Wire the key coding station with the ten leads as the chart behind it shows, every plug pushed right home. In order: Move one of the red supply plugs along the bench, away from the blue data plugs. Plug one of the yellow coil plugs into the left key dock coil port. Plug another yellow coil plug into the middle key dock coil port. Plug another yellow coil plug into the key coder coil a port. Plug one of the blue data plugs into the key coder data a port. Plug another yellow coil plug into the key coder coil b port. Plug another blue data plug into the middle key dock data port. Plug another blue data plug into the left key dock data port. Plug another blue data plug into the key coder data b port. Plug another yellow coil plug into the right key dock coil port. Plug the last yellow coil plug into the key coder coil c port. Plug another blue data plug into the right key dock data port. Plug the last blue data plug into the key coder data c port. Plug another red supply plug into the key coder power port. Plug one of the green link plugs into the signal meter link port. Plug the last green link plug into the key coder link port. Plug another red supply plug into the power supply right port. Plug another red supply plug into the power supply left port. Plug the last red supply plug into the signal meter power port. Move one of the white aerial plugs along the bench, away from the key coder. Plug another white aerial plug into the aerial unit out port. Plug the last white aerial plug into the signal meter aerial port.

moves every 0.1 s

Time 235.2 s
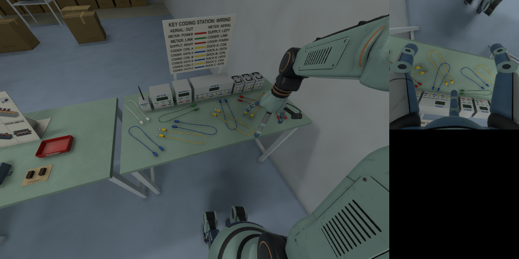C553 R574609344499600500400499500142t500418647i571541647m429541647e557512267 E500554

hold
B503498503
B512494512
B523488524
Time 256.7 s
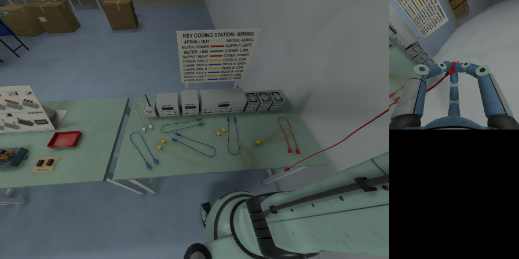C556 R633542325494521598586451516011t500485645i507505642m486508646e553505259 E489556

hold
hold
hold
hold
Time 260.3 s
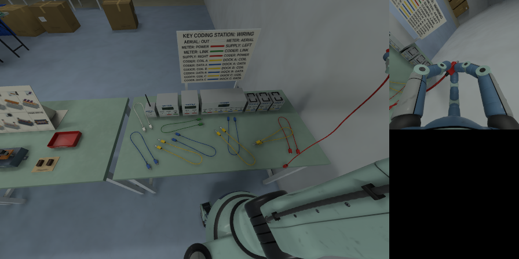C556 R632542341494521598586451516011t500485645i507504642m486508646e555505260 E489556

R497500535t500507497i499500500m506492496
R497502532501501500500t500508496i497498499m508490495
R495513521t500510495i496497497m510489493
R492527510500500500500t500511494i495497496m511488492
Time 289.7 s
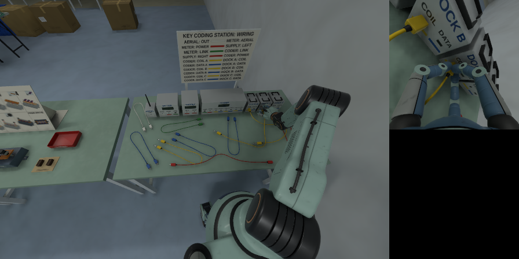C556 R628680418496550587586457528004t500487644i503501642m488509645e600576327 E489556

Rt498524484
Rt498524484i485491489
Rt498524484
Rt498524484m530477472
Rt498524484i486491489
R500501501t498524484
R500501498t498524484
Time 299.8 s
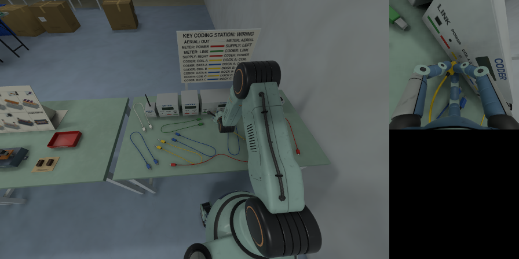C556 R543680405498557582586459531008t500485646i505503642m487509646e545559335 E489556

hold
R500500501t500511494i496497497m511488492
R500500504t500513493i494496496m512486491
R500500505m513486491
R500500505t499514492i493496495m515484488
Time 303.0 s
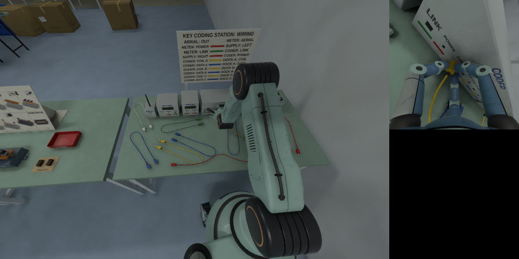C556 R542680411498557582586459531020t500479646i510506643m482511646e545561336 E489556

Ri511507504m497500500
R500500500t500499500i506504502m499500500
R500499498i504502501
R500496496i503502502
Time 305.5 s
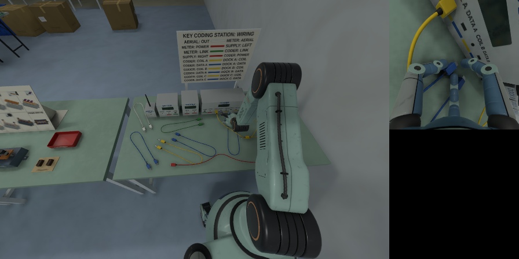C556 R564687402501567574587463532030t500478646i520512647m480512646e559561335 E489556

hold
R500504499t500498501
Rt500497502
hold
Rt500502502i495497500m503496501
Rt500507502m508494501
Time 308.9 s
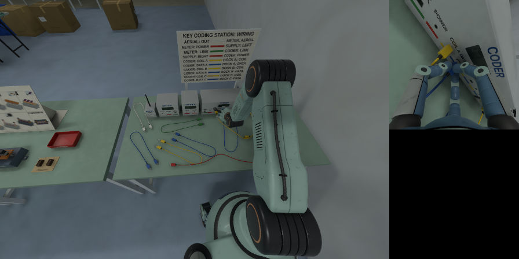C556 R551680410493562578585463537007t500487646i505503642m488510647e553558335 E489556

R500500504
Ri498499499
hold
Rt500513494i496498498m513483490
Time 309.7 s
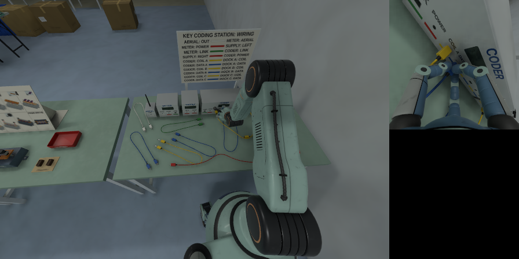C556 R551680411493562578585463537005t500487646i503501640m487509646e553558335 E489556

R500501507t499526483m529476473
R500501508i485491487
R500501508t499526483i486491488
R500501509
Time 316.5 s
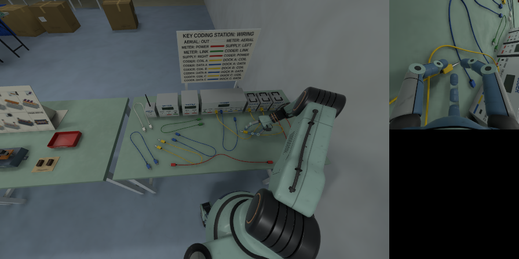C556 R590681373426567493458463583030t500477646i520511647m480512646e600578328 E489556

hold
hold
R500501500500506500500
R500502500500512500500
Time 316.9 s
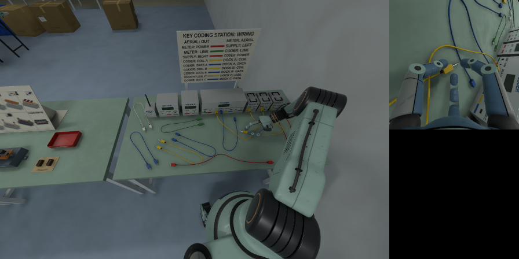C556 R590682373426567495461463584030t500477646i520511647m480512646e600577327 E489556

R499502500500513500500
R499502501500513500500
R499502501500514500500
R499503500500513500500
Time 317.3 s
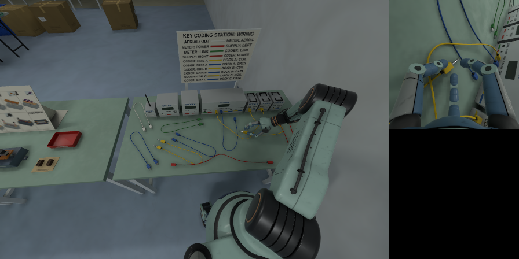C556 R590683373427567510479463591030t500477646i520511647m480512646e602573325 E489556

R500506500500508500500
R500510500
R500512500
R500510500
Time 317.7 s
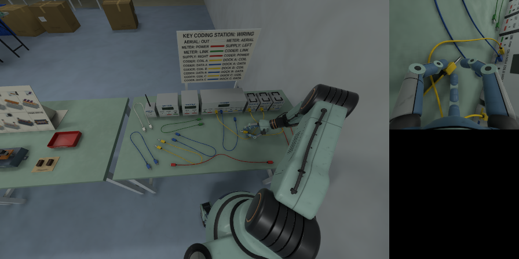C556 R590686373428567516486463592030t500477646i520511647m480512646e602574325 E489556

R500505500
R500503500
Rt500498502m499500501
Rt500497502
Rt500502502i495497500m503497501
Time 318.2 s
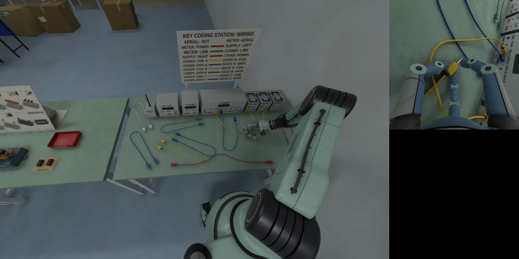C556 R590687374428567515486463592028t500480646i520511647m481512647e603575325 E489556

Rt500503501m508494500
Rt500504501i495497500m504496500
Rt500504500i494497499m505496499
Rt500502499i495497497m505497497
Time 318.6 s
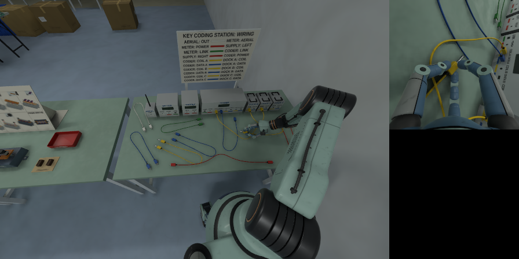C556 R590688373428567515486463592016t500485647i513507647m486510647e603575325 E489556

Rt500508496i489494493m512492493
Rt500513493i484491489m519487487
Rt500514493i486492491m518486488
Rt500508496i497498499m510489493
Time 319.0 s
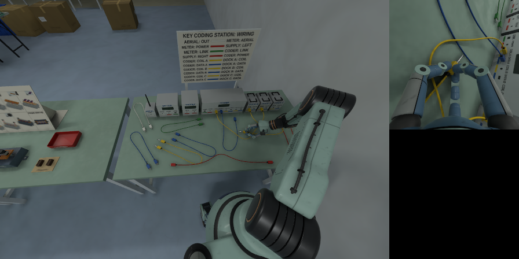C556 R590688374428567516486463592007t500486645i504502641m489510646e603575325 E489556

R500501500i498499500m510488493
hold
Rt500509495i498499499m512487491
Rt500511495i496498498m514486490
Rt500512493i495497497m516484488
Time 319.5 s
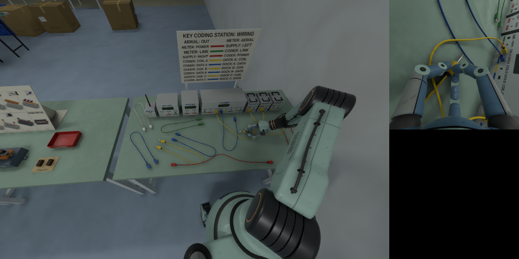C556 R590688374428567516486463592007t500486645i504502641m488510646e603575325 E489556

Rt500513493i494496496m516484487
R500499500
R500489501500503500500m516483487
R500478504500507501500t500511495i497498499m513485490
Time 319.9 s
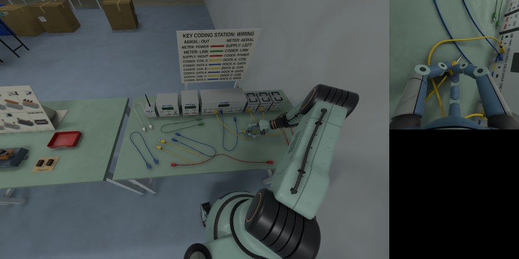C556 R590685374428567518489463592006t500486645i503502640m488509646e602574325 E489556

R492475509499515502500t500508496i501501501m510486492
R483480515498523503500
R478486517497527503500t500509495m510486492
R477492517498529504500t500510495i499500500m510485491
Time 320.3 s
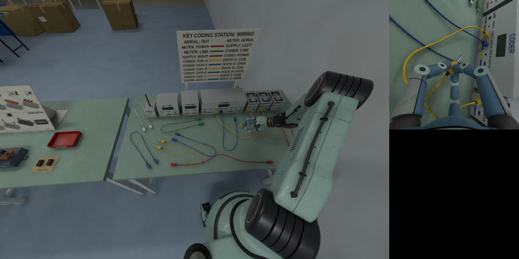C556 R583677381435565540523467592007t500485645i504502641m488509646e597562323 E489556

R477495516499529504500t500512494i497498499m512484490
R479497515499528504500t500514493i495497497m514483488
R479498515499528504500t500514492i495497496m515483487
R479498515500528504500
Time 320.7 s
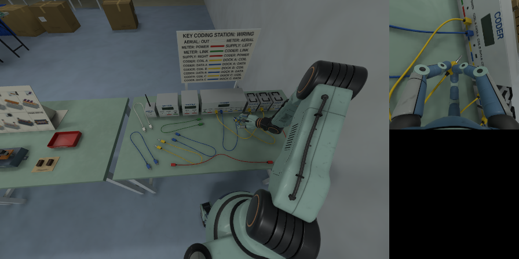C556 R575676388451563560556470577006t500485645i503502641m487508646e588555325 E489556

R478498515500527504500i496498498m515482488
R478498517500527504500
R477500520501527504500t499515492i498498499m515482487
R478504521502525503500
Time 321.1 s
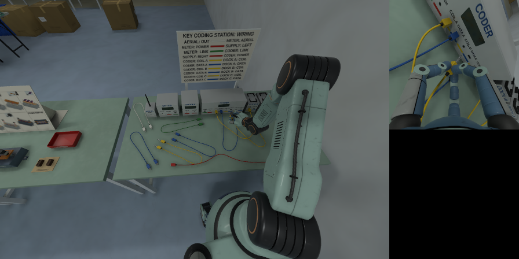C556 R566676397478561576586475544006t500485645i502501640m487508646e573553329 E489556

R483510519502517502500
R490512516501509501500
R496508510
R499503504t499512494i502501501m513483489
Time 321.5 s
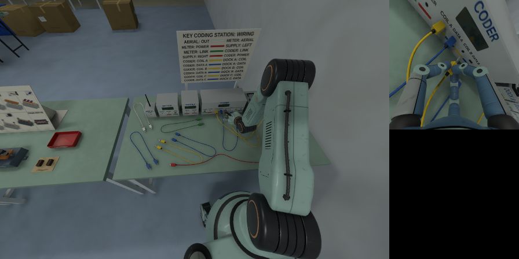C556 R562679402487560579591476533006t500485645i502501640m487508646e564557333 E489556

Rt499510495i505503503m510485491
R500500500t499511495
Ri497499498m512487491
R499499502498500500500t500507497i500500499m508492495
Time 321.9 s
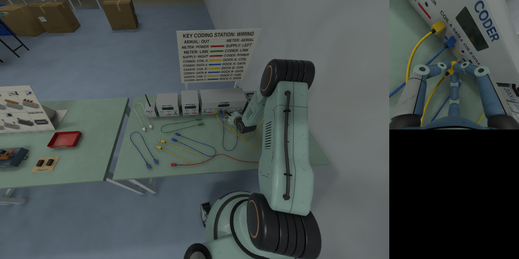C556 R562680402487560579591476533008t500485645i506503642m487508646e564558333 E489556

R498499507495498499500
R498498509494497499500i502501502m507491495
R499499506i501501501
R500500503
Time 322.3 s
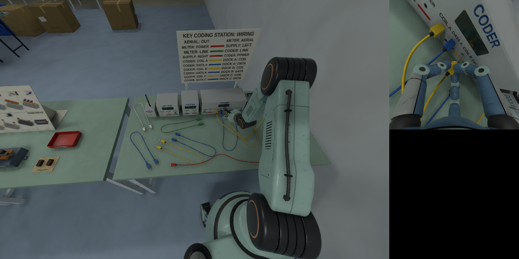C556 R562679405486565575590478537009t500485646i506504642m488509646e564556333 E489556

R501501502
R501501503
R500501504
R499500504
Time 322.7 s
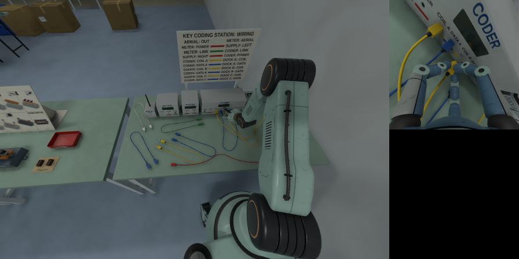C556 R562680406486565575590478537009t500485646i506504642m488509646e564557333 E489556

hold
R500500500
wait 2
Rt500508496i499499500m506490495
R500500502t500512494i495496497m511486492
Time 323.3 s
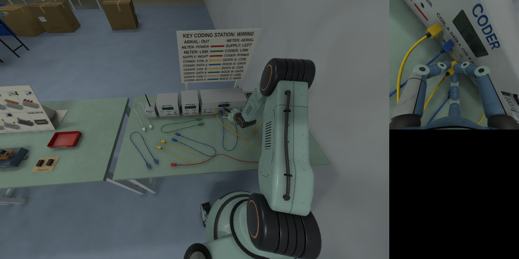C556 R562680407486565575590478537008t500485645i505503642m488509646e564557333 E489556

R500500504i494496496m511486491
R500500505i497498497
R499500506t499514493i495497496m514484489
R499500506t499516491i492496495m517482486
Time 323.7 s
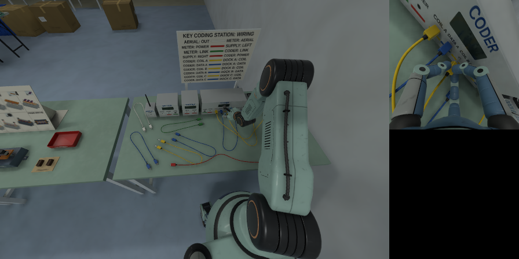C556 R562680409486565575590478537006t500485645i503501640m487508646e564557333 E489556

R500500506t499519489i490494493m520480483
R500500507t499522487i488493491m523479480
R499500507t499524485i486492489m526478477
R499500507t499525484i485492488m528477475
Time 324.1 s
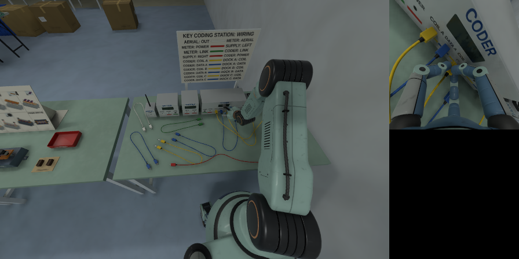C556 R562680411485565575590478537004t500486645i501501639m487507646e563558334 E489556

R500500508t499525484i486492489
R500501509t499525484
R499501511
R499501511t499525484i487493490
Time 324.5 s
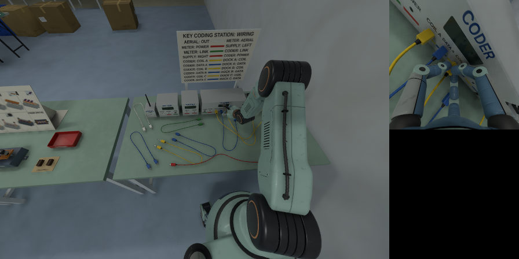C556 R561680413485565574590478537004t500486645i501500639m487507646e563559334 E489556

R499500510
R500500508
Rt499525484i488493491m528477474
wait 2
R500500502t499525484i489494492
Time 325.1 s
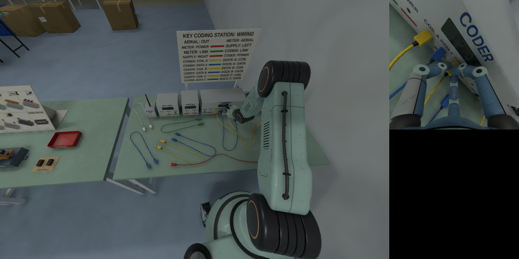C556 R561680414485565574590478537004t500486645i501500639m487507646e563559335 E489556

R500500498
R500500498t499526483
Rt499524485i491495494m526478476
Rt499519489i498498499m520480483
Rt499519489
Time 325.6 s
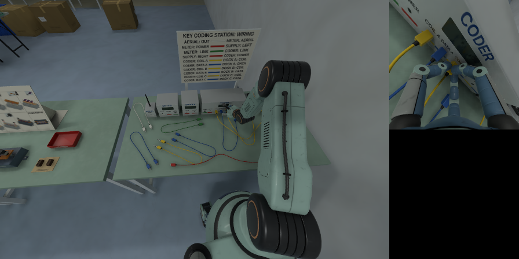C556 R561680413485565575590478537005t500486645i502501639m487508646e563559334 E489556

R500500499t499515492i497498499m517484487
Rt500506497i499499499m506494496
R500500498499500500500t500499500i501500500m499500500
Rt500497500i503502500m497501500
Rt500495500i504503501m496501500
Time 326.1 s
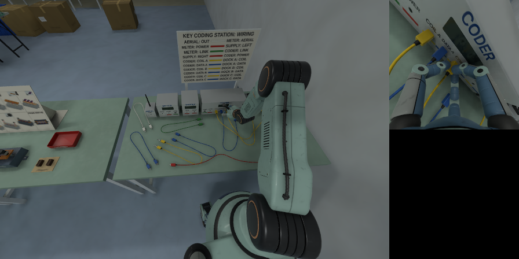C556 R561680413486565574590478537010t500483645i503502639m485510646e563558334 E489556

Rt500493500i511507504m494502500
Rt500495501i513507505
Rt500498501i512506505
Ri508504504
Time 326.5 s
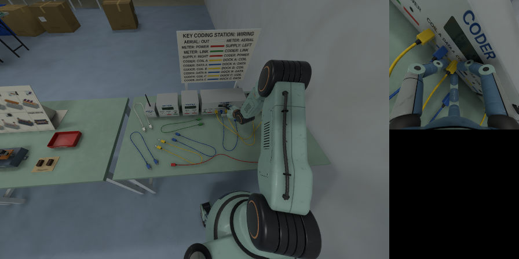C556 R561680412486565574590478537024t500477646i513508644m480512646e563558334 E489556

R500499499i508505504
R500496497i509505503
R501487493i509505503
R504479487500500499500i507504502
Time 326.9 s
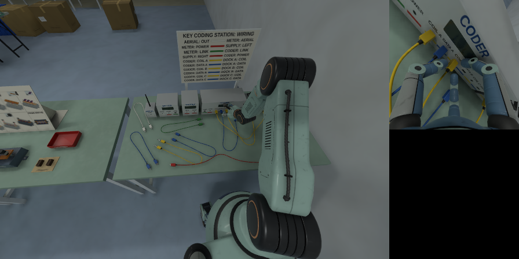C556 R562677410486565574590478537030t500477646i521512647m480512646e563556332 E489556

R514475479500500495500i501501500
R524480475500500490500i498499499
R528502478500500489500i497498499
R524526484500501490500
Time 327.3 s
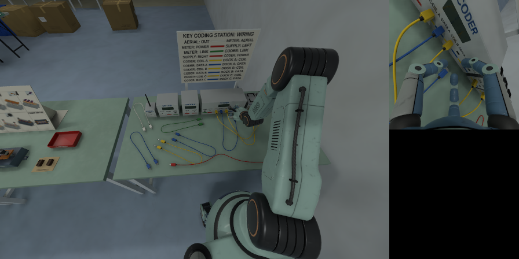C556 R572673400494566575587466537031t500477646i521512647m480512646e566548328 E489556

R515532491500501494500
R506526497
R501515499
hold
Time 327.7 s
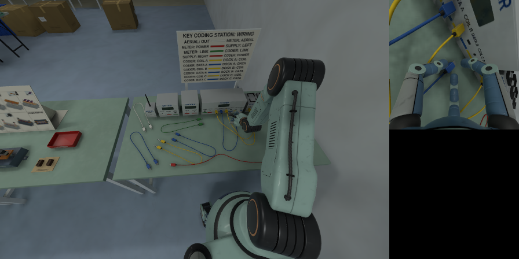C556 R575682399497567575585463536030t500477646i520512647m480512646e569556332 E489556

hold
hold
R504502505499500499500
R507505509
R505508506
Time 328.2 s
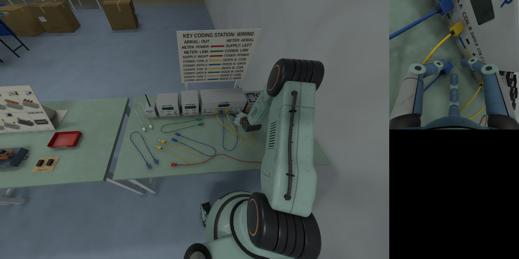C556 R576683401498567574585462537030t500477646i520512647m480512646e569557332 E489556

R502511501
R500512500
R500510500
R500506500
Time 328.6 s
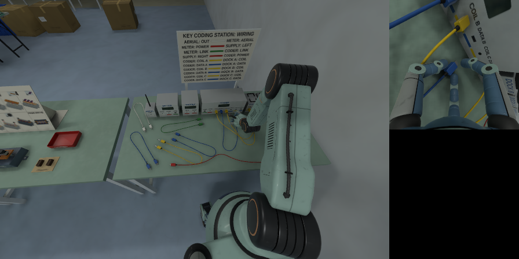C556 R576687401498567574585462537030t500478646i520512647m480512646e570561334 E489556

Rt500498501
hold
hold
Rt500508501i491495500m509494500
Rt500503499i492496497m506496497
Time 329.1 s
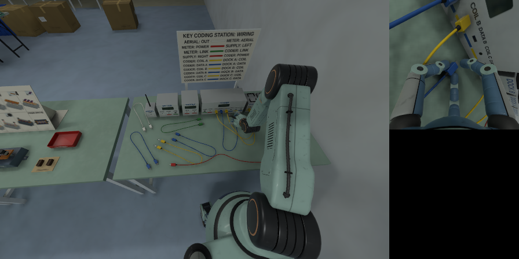C556 R576688401498567574585463536025t500481646i519511647m482511647e570562334 E489556

Rt500510496i484491492m514491493
Rt500515492i480488487m520488487
Rt500510496i490494495m512492494
R500501500t500507497i498499500m508492496
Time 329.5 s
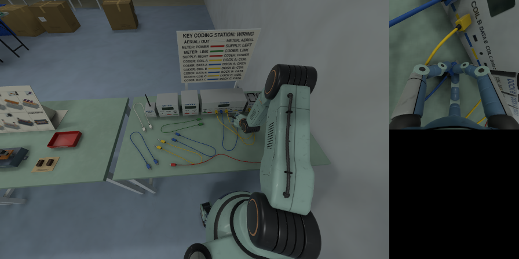C556 R576688401498567574585462537007t500486645i504503640m488510645e570562334 E489556

Rt500509496i497498499m511491494
hold
Rt500508497
Rt500510496i495497498m513489492
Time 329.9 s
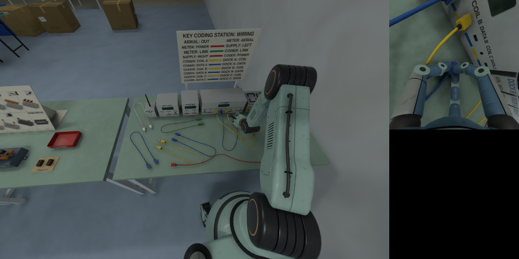C556 R577688401498567574585462536007t500486645i504503641m488510645e570562334 E489556

Rt500512494i493496496m515488490
R502494499t500513493i491494494m518487488
R506482497t500513493
R517470498t500509496i498498499m512490493
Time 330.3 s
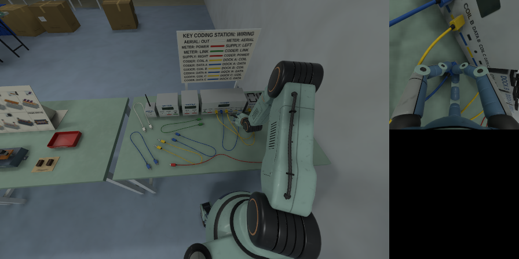C556 R579683400498567574585462536006t500487645i503502640m488510645e571559333 E489556

R532465500501500500500
R544466504
R550473507502500500500
R554481508502500500500
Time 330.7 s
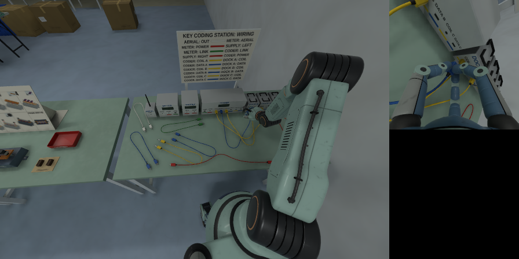C556 R598670402498565576585462535006t500486646i503502641m488510646e580550325 E489556

R556489509502500500500
R558497510503500500500
R558505510503500500500
R555512510502501500500
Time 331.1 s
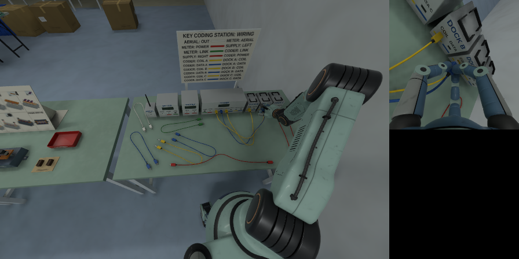C556 R620669406497563578585461535006t500486646i503502641m488510646e594555322 E489556

R552518512502501500500t500510495i497498498m513489492
R541522513t500512494i495497497m515488491
R525522513t500513493i493496495m517487489
R510515511t500514493i492495495m517487488
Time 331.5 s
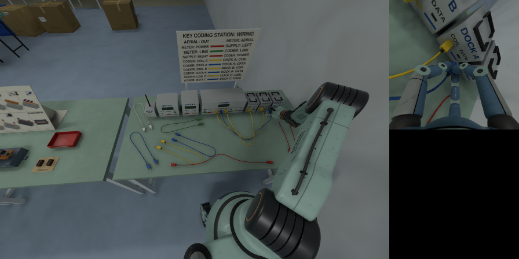C556 R638679412497561579586461534006t500486645i503502641m488510646e604570322 E489556

R502507505501500499500
R500502501t500511494i495497497m514488491
R500500500t500509496i498499499m512490493
hold
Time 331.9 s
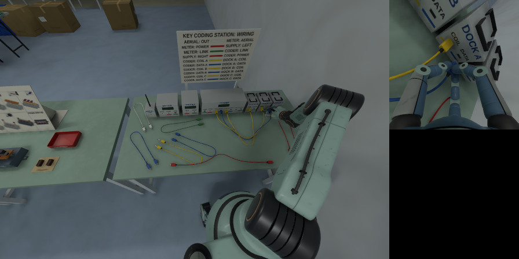C556 R638679413498561579585460533006t500486646i503502641m488510646e604573323 E489556

hold
R498501504505501504500
R496501507509501506500
R498501505507500504500t500510495i497498498m513489492
